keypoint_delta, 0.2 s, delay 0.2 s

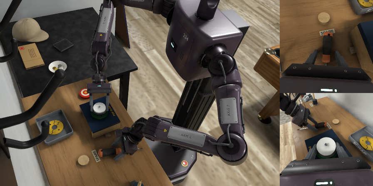R -81 954 695, 9 64 -76, -99 -1 -12, 60. L 9 1030 520, -52 85 -11, -20 0 98, 59. Base. Camera 1047, 9 76 64, 99 -12 0

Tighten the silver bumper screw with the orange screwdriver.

R500500500528500503472500496 L500500500513500443489500559 B500500500
